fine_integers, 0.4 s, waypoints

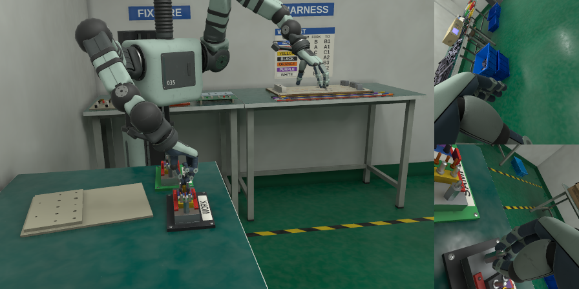R 530 -290 58, 0 0 -100, 6 100 0, 2, tips 10 32 104, 19 51 105, 5 42 103, -9 34 53. L 482 288 236, 0 0 -100, -100 0 0, 81, tips 13 10 103, 18 -89 104, 3 -89 105, -11 -90 102. Base. Camera 1299 -836 416, -73 63 -27, 66 75 -3
52961,-28971,5830,-920,-31392,41,162,954,3232,10361,1926,5117,10483,453,4190,10299,-865,3369,5260,48150,28821,23564,22209,-22207,-32,8060,1262,1029,10332,1774,-8900,10427,337,-8949,10526,-1055,-9013,10209,0,0,0

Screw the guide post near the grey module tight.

52676,-28865,5834,-14781,-27711,53,0,1533,4657,9858,1862,4479,10308,446,3976,10190,-865,3372,4999,48118,28845,23577,22212,-22209,-4,8060,1262,1029,10332,1774,-8899,10427,337,-8949,10526,-1055,-9013,10209,-7,2,0
